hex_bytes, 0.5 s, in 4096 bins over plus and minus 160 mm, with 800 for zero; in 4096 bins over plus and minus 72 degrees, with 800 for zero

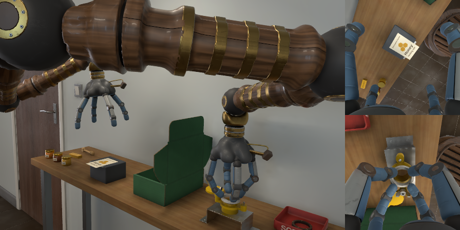R 189 357 812, 0 100 -1, -100 0 -1, 39, tips 0 -29 177, 31 -1 177, 1 30 177, -31 -1 178. L -292 207 1176, 12 99 -2, 59 -9 -81, 195, tips 0 110 179, 110 0 179, 0 -110 179, -110 0 179. Base. Camera 1317, 0 15 99, 100 -3 0

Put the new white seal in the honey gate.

7F7804858800800800E11800800800800800800800800800800800800800800800800800800000800800800800800800800800800800800800800800800
